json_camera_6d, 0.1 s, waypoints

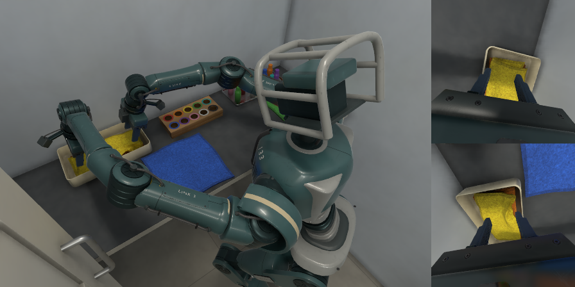R -299 -41 952, -31 61 73, 53 75 -40, 52. L -456 40 883, -33 61 73, -54 -75 39, 52. Base. Camera 781, -2 -67 -75
{"right": {"position": [-0.299, -0.041, 0.952], "rotation": [0.787, -0.260, 0.559, 0.530, 0.749, -0.398], "gripper": 0.052}, "left": {"position": [-0.456, 0.040, 0.883], "rotation": [-0.778, 0.263, -0.570, -0.536, -0.751, 0.386], "gripper": 0.052}, "base": [0.000, 0.000, 0.000]}

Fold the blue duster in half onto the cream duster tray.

{"right": {"position": [-0.297, -0.055, 0.946], "rotation": [0.785, -0.266, 0.559, 0.529, 0.757, -0.383], "gripper": 0.058}, "left": {"position": [-0.455, 0.028, 0.875], "rotation": [-0.778, 0.264, -0.570, -0.536, -0.752, 0.384], "gripper": 0.057}, "base": [0.000, 0.000, -0.001]}
